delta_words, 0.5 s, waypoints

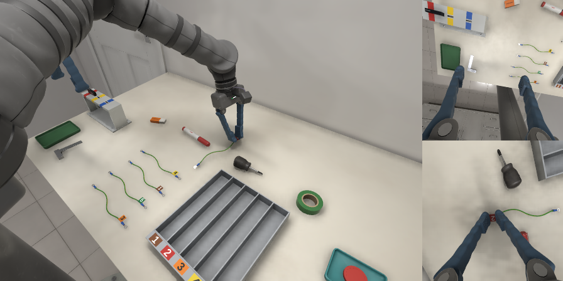R 55 486 572, 16 97 -18, -77 0 -64, 13. L -408 267 579, 0 100 0, 79 0 -61, 124. Camera 529, -3 66 75, 100 5 0

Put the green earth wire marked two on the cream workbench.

R down 24 tipaway 0 close 4 L right 0
